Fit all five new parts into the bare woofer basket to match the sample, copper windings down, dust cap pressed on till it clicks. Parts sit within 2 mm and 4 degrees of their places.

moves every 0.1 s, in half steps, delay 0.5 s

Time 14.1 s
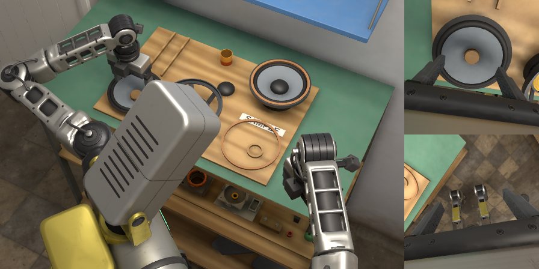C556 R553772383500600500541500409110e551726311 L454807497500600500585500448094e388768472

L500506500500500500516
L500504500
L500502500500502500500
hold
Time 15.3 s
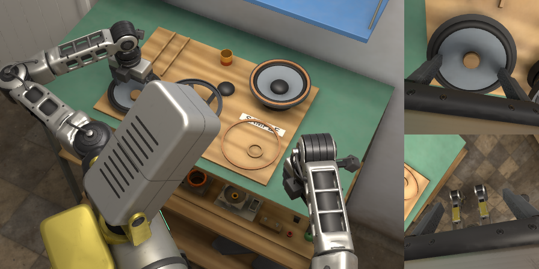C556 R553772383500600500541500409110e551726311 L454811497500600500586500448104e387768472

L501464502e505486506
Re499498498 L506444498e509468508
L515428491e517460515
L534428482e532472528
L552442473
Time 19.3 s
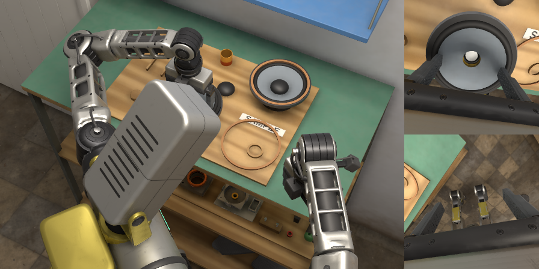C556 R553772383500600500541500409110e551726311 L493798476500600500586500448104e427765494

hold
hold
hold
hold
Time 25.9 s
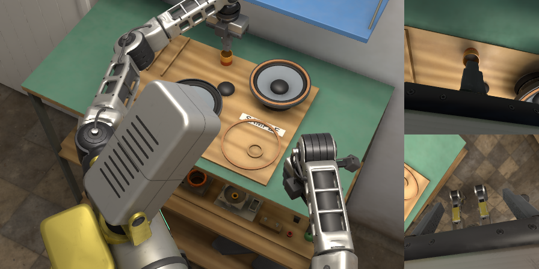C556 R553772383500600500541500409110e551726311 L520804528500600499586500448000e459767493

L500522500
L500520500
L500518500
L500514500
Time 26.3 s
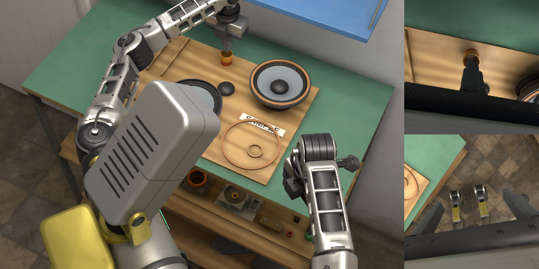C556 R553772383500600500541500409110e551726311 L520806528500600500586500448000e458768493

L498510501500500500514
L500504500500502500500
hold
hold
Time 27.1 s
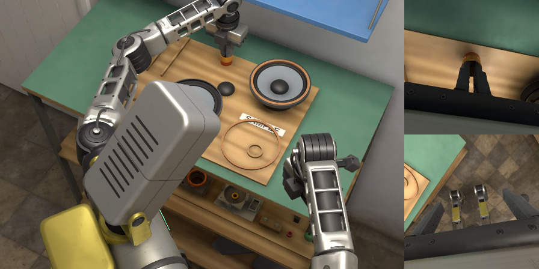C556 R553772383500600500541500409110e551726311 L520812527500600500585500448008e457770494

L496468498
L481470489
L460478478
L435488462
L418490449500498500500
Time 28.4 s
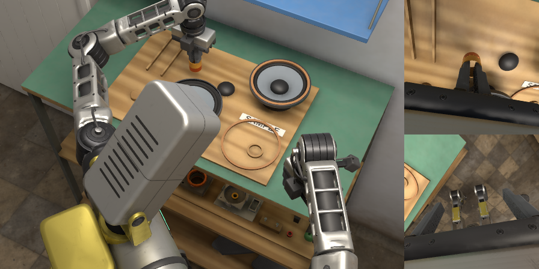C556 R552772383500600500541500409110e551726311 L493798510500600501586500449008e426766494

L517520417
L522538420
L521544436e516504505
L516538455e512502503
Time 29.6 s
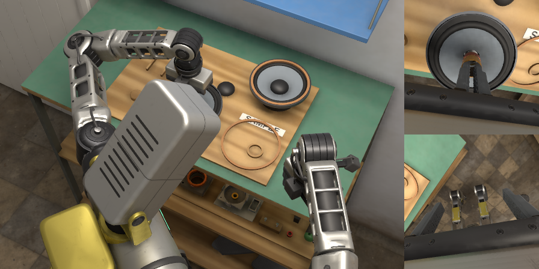C556 R552772383500600500541500409110e551726311 L493798476500600500586500449008e427765494

L500510500
L500510500
L500510500
L500510500
L500510500
L500510500
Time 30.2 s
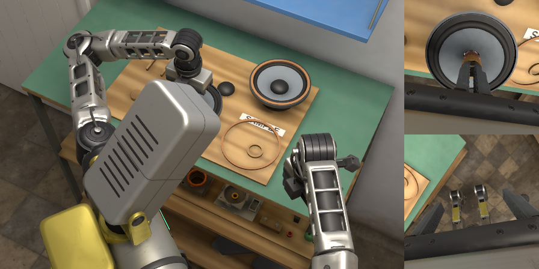C556 R553772383500600500541500409110e551726311 L493799476500600500586500449008e427766494

L500510500
L501510502
L501510502
L500510500
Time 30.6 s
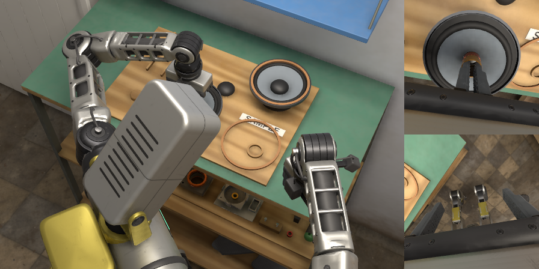C556 R553772383500600500541500409110e551726311 L493801476500600500586500449008e426766494

L500510500
L500510500
L500510500
L500510500
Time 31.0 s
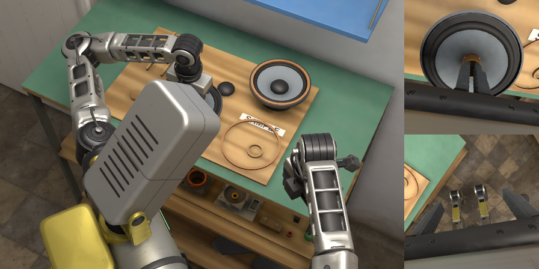C556 R553772383500600500541500409110e551726311 L494803476500600500586500449008e426766494

L500510500
L500510500
L500510500
L500510500
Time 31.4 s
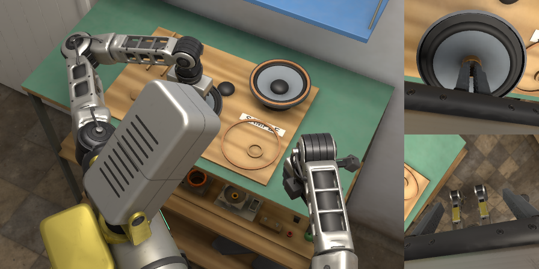C556 R553772383500600500541500409110e551726311 L494806476500600500586500449008e425766494

hold
L500506500
hold
L500500500
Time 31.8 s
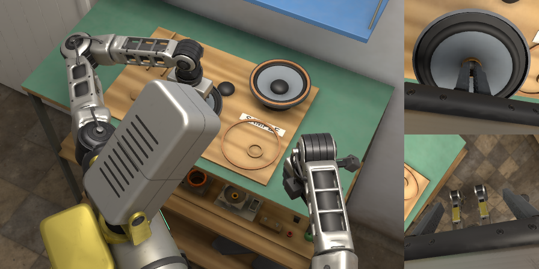C556 R553772383500600500541500409110e551726311 L494808476500600500586500449008e425767493

hold
hold
hold
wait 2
L500500500500500500495
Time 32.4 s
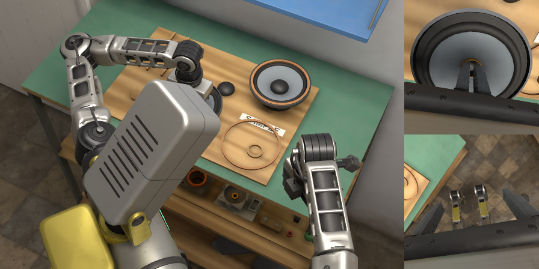C556 R553772383500600500541500409110e551726311 L494808476500600500586500449008e425767493

hold
hold
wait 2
L499490498
L499478498
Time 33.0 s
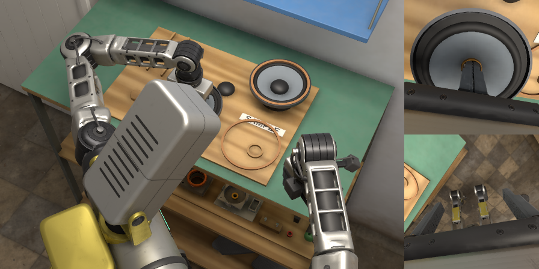C556 R553772383500600500541500409110e551726311 L494808476500600500586500449000e425767493

L500466500
L503456500500502500500
L520454497500506500500
L544456494500510500520
L564466491500518500500
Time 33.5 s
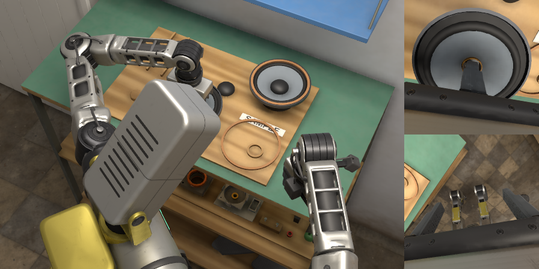C556 R553772383500600500541500409110e551726311 L493806476500600500586500449000e425766493

L577476489500524500500e586494504
Re500498500 L580488486500526500500e582478498
Re500502500 L580500486500526500500e571474494
L571514488500526500500e561482491
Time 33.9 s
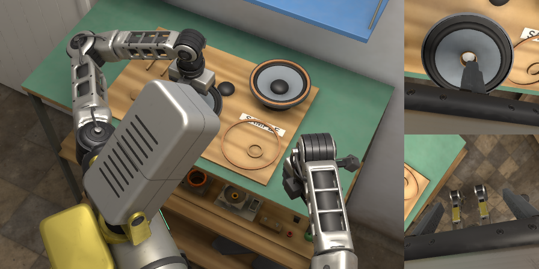C556 R552772383500600500541500409110e551726311 L498796475500600500583500445018e433766495

L559528488502526499500e547498492
L537544489500526497500e526512495
L518554494499524498500e506518498
L502556496500520500500
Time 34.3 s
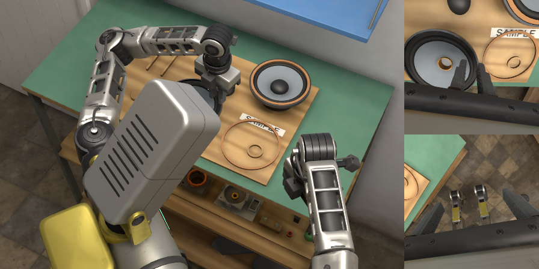C556 R553772383500600500541500409110e551726311 L515793473500600500571500430020e452763495

L492552496502516499500
L492532499
hold
hold
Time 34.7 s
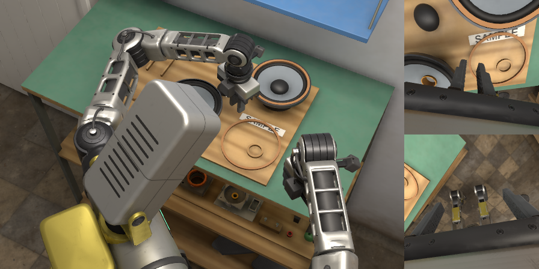C556 R553772383500600500541500409110e551726311 L524802471500600500556500417020e458765493

hold
L499508498
L497518500
L497524500
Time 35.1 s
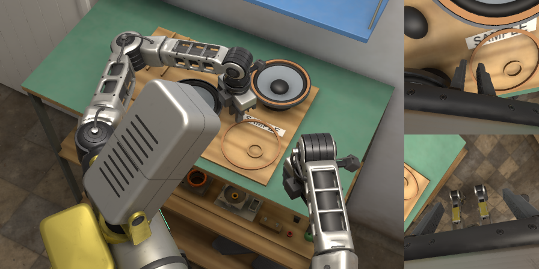C556 R553772383500600500541500409110e551726311 L523809470500600500550500414020e456767494

L497524500
L497522500
L500518500
L500514500
L500510500
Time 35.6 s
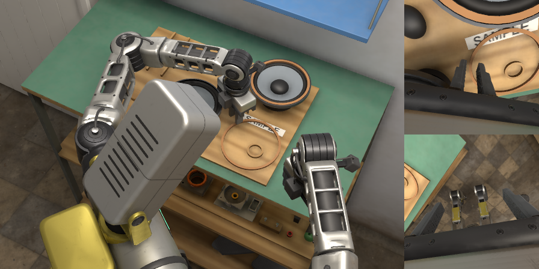C556 R553772383500600500541500409110e551726311 L523812470500600501551500414020e456768494

hold
hold
L500500500498500501486
hold
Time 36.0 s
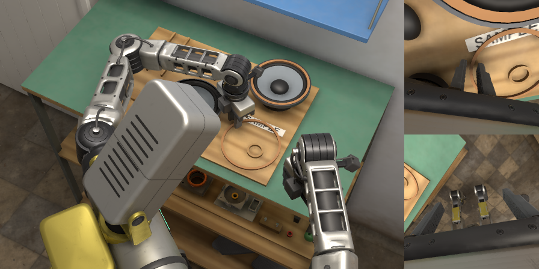C556 R553772383500600500541500409110e551726311 L523816470500600500551500414020e455770494

hold
hold
hold
L500496500500500500497
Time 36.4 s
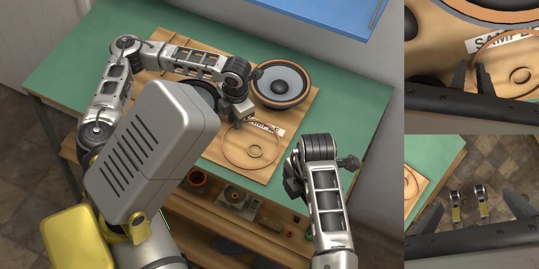C556 R553772383500600500541500409110e551726311 L523817470500600500551500414020e455770494

L500490500
L500478500
L502464499502500499506
L503446498
L505432496
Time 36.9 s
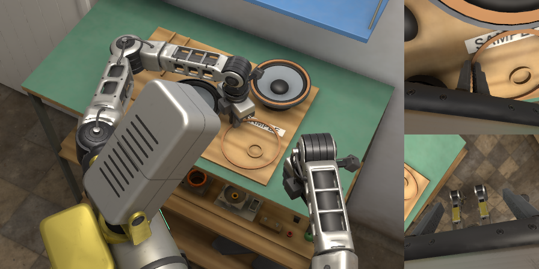C556 R553772383500600500541500409110e551726311 L523817470500600500551500414006e455770494

L499428498
L488430504
L471442518e475470504
L454454528e450468508
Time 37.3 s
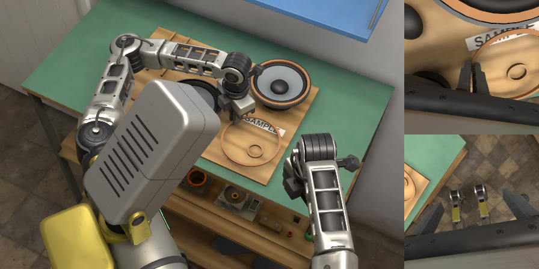C556 R553772383500600500541500409110e551726311 L523811470500600500551500414006e456768494

L434470538e430482508
L423486547e418494505
L415502553
L412512553
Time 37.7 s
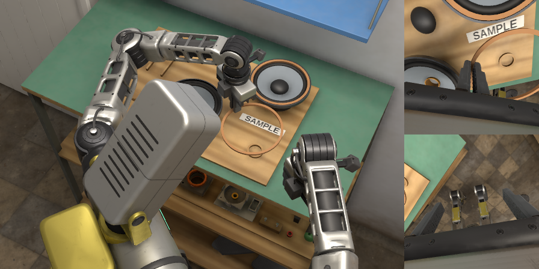C556 R553772383500600500541500409110e551726311 L521795470501600500550500414006e455762494

L415518550
L423524547
L440526536
L457524526
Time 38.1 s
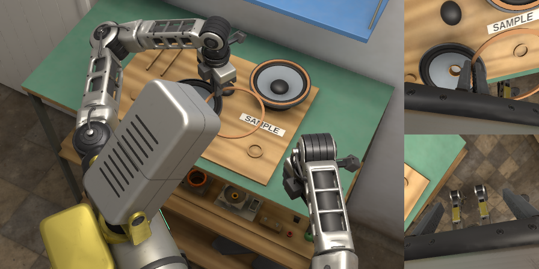C556 R553772383500600500541500409110e551726311 L506790479501600500550500414006e437760495

L477514515
hold
hold
hold
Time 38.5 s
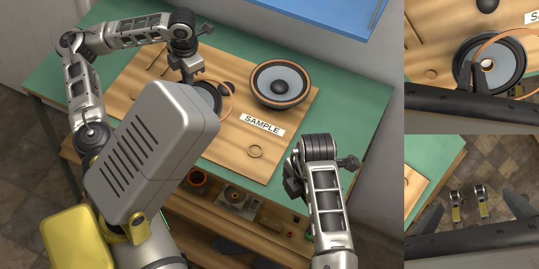C556 R552772383500600500541500409110e551726311 L488794490501600500550500414006e418763491

L499504498500500503500
L499508498498500504500
L502510499
L502508499
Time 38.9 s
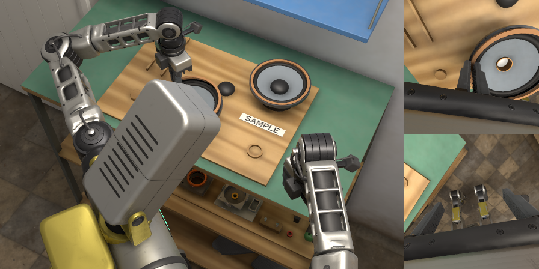C556 R553772383500600500541500409110e551726311 L484797493501600500550500414006e414763490

L500506500
L500504500
L500502500
hold
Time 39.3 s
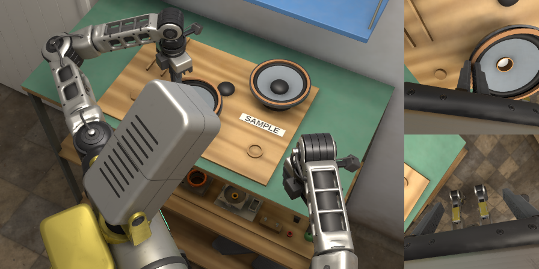C556 R553772383500600500541500409110e551726311 L484798493499600499550500414006e415763490

hold
L500500500498500501510
L500498500498500501507
hold
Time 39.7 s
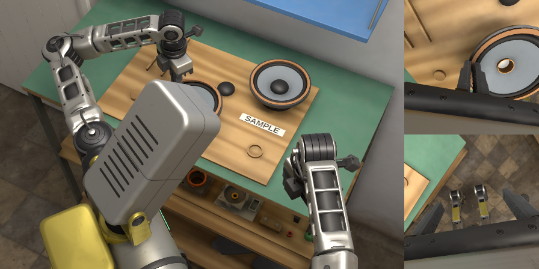C556 R553772383500600500541500409110e551726311 L484799492499600499550500414006e415763490

L500496500
L500490500
L504480502
L523476507502494499500
L544478514502486499540
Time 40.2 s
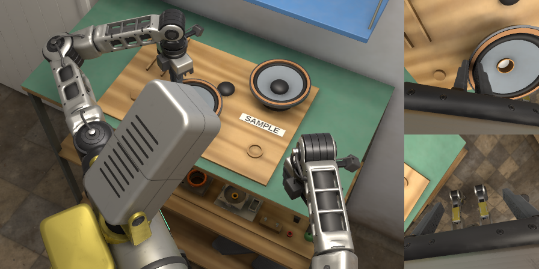C556 R553772383500600500541500409110e551726311 L484799492498600499550500414013e415763490

L564486521500476500540
L577496524500470500536
L583512522502468499500
L581528521502468499500
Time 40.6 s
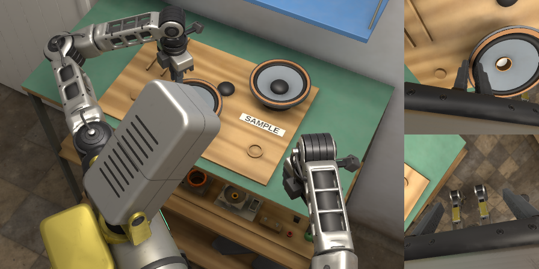C556 R552772383500600500541500409110e551726311 L486795493499600499552500415013e418763492

L573544517502468499500
L564554511503468498500
L546554505503474498500
L530548500500482497500
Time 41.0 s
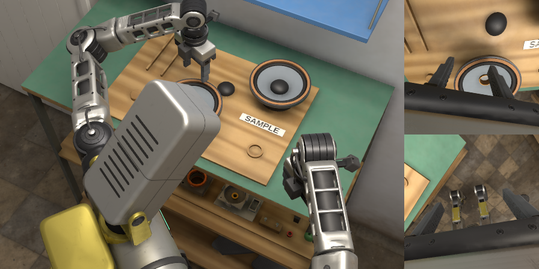C556 R553772383500600500541500409110e551726311 L502794498499600499569500427063e434762495

L516530501
L506510501
L500500500500500500500
hold
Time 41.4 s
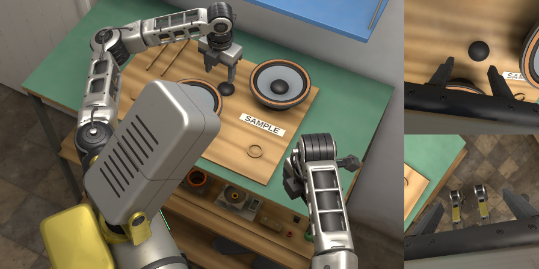C556 R553772383500600500541500409110e551726311 L516805500499600500583501445063e446765495

L500502500
L502508499
L500516497
L500520497
L500520500
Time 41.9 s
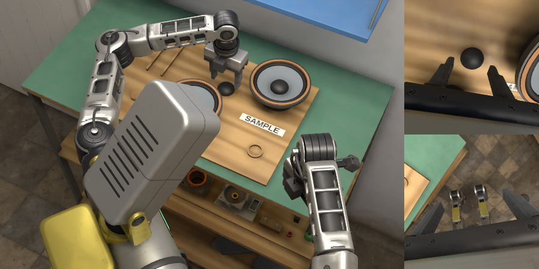C556 R553772383500600500541500409110e551726311 L518809500500600500585500448063e447766495

L500520500
L500520500
L500518500
L500514500
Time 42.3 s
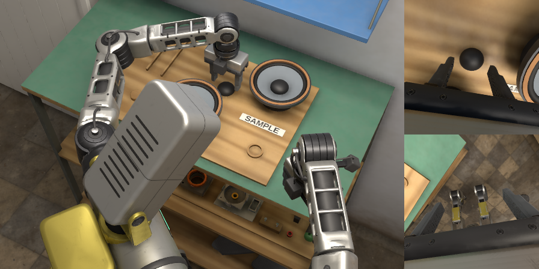C556 R553772383500600500541500409110e551726311 L518812500500600500585500448063e447767495

L500510500
L500506500
L500504500
hold
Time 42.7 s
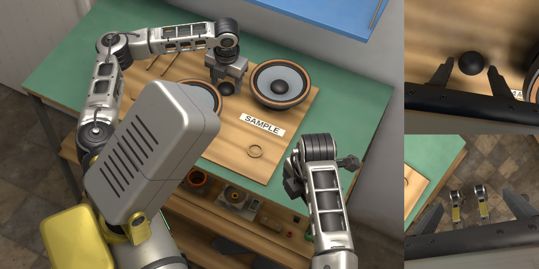C556 R553772383500600500541500409110e551726311 L518816500500600500585500448063e446768495

hold
L500498500500500500460
L500498500500500500460
L500500500500500500460
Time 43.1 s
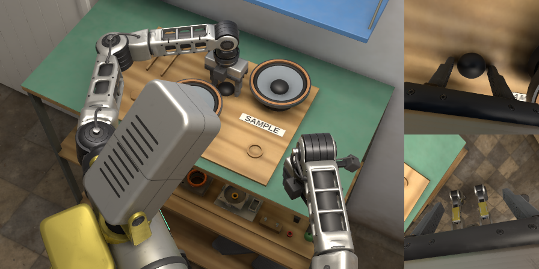C556 R553772383500600500541500409110e551726311 L518817500500600500585500448063e446769495

L500500500500500500490
L500500500500500500490
L500496500500500500490
L500490500e503490500
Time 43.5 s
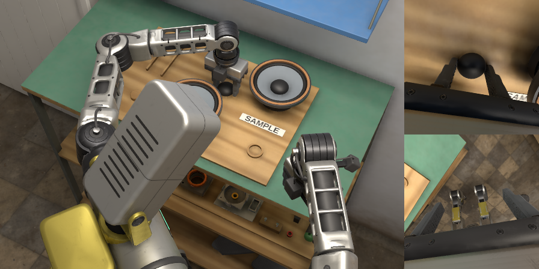C556 R553772383500600500541500409110e551726311 L518817500500600500585500448049e446769495

L500478500
L502466499
L505448494
L507434487
L503430478
L494434469
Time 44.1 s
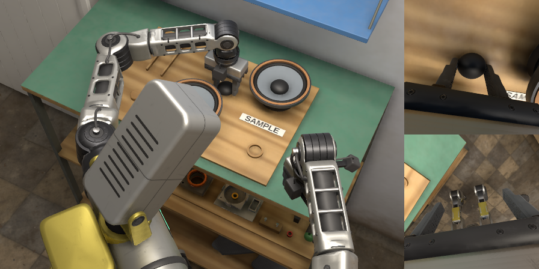C556 R553771383500600500541500409110e551725311 L518816500500600500585500448049e446767495

L480446465
L465460461500498500500
L447480455
L434498450
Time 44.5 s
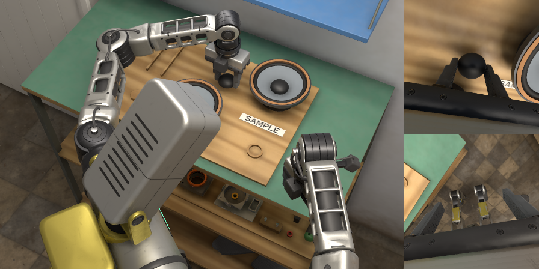C556 R553772383500600500541500409110e551725311 L519803498500600500585500448049e449764495

L428514449
L431524452
L440526461
L454522470
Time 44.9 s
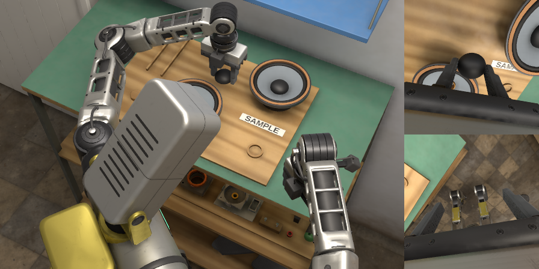C556 R553772383500600500541500409110e551725311 L513793490501600500586500448049e444762495

L475512484
hold
hold
hold
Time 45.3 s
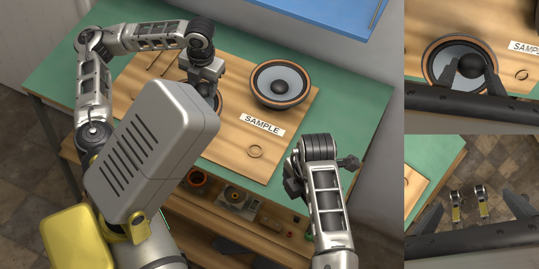C556 R553772383500600500541500409110e551725311 L498796479500600501586500449049e429763494

L500508497
L500516497
L500518500
L500518500
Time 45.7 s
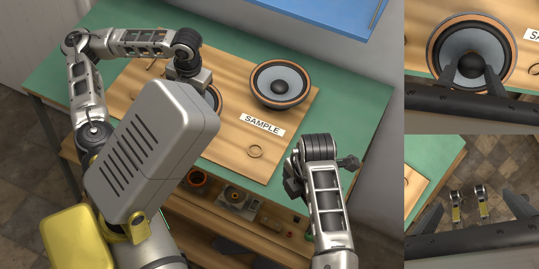C556 R553772383500600500541500409110e551725311 L494798476500600500586500449049e426763494

L500516500
L500514500
L500512500
L500508500
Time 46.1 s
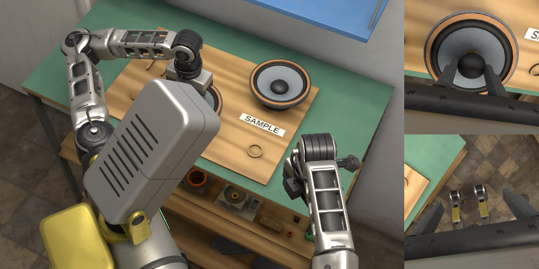C556 R553772383500600500541500409110e551725311 L494800476500600500586500449049e426763494

hold
hold
L500500500500502500510
L500498500500502500506
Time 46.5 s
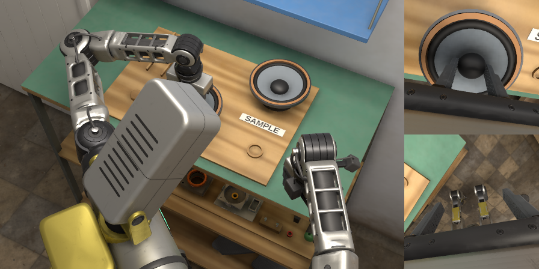C556 R553772383500600500541500409110e551725311 L494804476500600500586500449049e425764494

hold
L500500500
L500492500
L500482500
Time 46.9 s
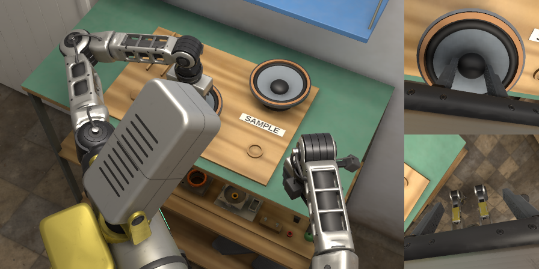C556 R553772383500600500541500409110e551725311 L494804476500600500586500448051e425764493

L500478500
L500482500
L500490500
hold
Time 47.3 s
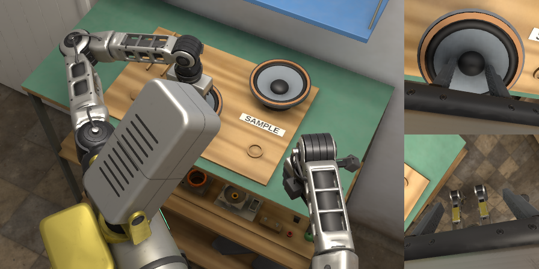C556 R553772383500600500541500409110e551725311 L494804476500600500585500448055e425764494

hold
L500500500500500500460
L500500500500500500460
L500500500500500500462
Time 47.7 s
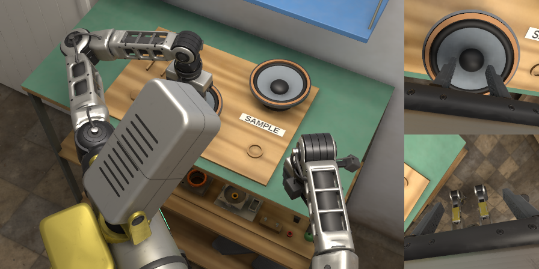C556 R553772383500600500541500409110e551725311 L494800476500600500585500448055e426763494

hold
hold
hold
hold
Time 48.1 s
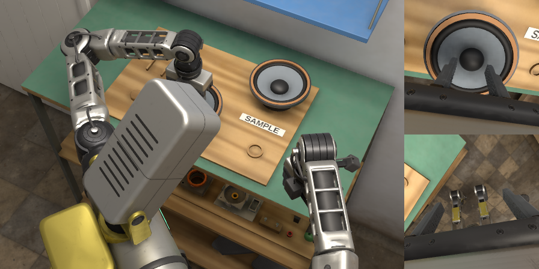C556 R553772383500600500541500409110e551725311 L494799476500600500585500448022e426763494

hold
L500502500
L501504502
L501508502
L501508502
L498508501
L498510501
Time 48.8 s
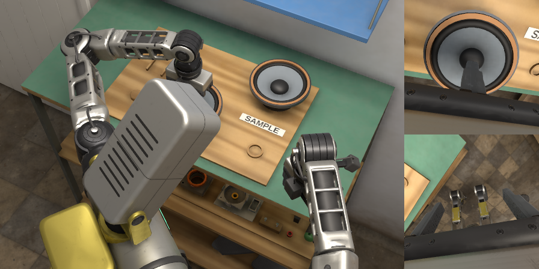C556 R553772383500600500541500409110e551725311 L494800476500600500585500448000e426763494

L500512500
L500516500
L500520500
L499522498
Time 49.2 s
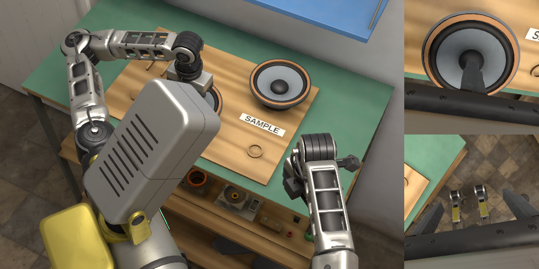C556 R553772383500600500541500409110e551725311 L494801476500600500585500448000e426764494

L500502500
hold
L500502500
hold
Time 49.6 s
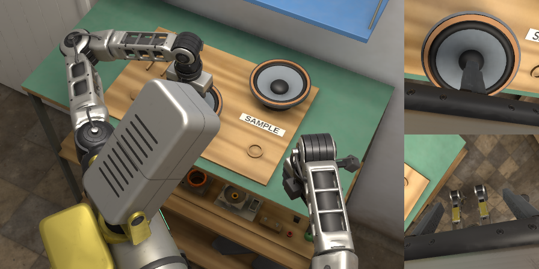C556 R552772383500600500541500409110e551725311 L494801476501600500585500448000e425764494

hold
hold
L495468494500500500540
L492436486500500500540
